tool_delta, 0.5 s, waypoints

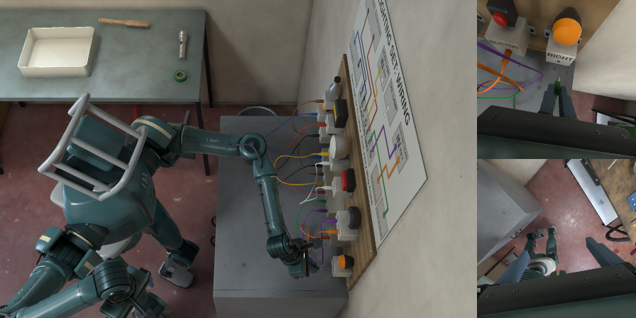R -254 1081 264, 0 100 0, -47 0 -88, 110. L 220 1403 462, 56 83 -2, -3 -1 -100, 11. Base. Camera 2421, -1 85 52, 100 1 0

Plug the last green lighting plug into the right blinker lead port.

R500500500500500500500 L508500510499500500489 B500500500
